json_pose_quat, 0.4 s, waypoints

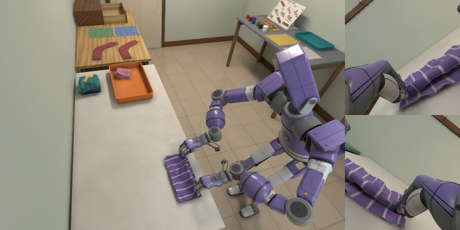R 616 -100 34, 55 2 -84, 84 3 55, 0, tips 14 39 125, 21 50 126, 4 50 125, -12 48 122. L 613 113 34, 55 2 -84, -83 -3 -55, 0, tips 15 -39 125, 21 -51 126, 4 -50 124, -13 -47 122. Base. Camera 910 509 1034, -23 -66 -71, -96 28 5
{"right": {"position": [0.616, -0.100, 0.034], "rotation": [0.199, 0.666, 0.689, 0.206], "gripper": 0.000, "thumb": [0.014, 0.039, 0.125], "index": [0.021, 0.050, 0.126], "middle": [0.004, 0.050, 0.125], "ring": [-0.012, 0.048, 0.122]}, "left": {"position": [0.613, 0.113, 0.034], "rotation": [0.207, -0.689, 0.665, -0.199], "gripper": 0.000, "thumb": [0.015, -0.039, 0.125], "index": [0.021, -0.051, 0.126], "middle": [0.004, -0.050, 0.124], "ring": [-0.013, -0.047, 0.122]}, "base": [0.000, 0.000, 0.000]}

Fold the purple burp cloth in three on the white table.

{"right": {"position": [0.612, -0.100, 0.031], "rotation": [0.200, 0.665, 0.689, 0.208], "thumb": [0.019, 0.074, 0.106], "index": [0.019, 0.029, 0.115], "middle": [0.005, 0.040, 0.119]}, "left": {"position": [0.609, 0.112, 0.030], "rotation": [0.209, -0.689, 0.664, -0.201], "thumb": [0.020, -0.073, 0.106], "index": [0.018, -0.029, 0.115], "middle": [0.005, -0.043, 0.120]}}
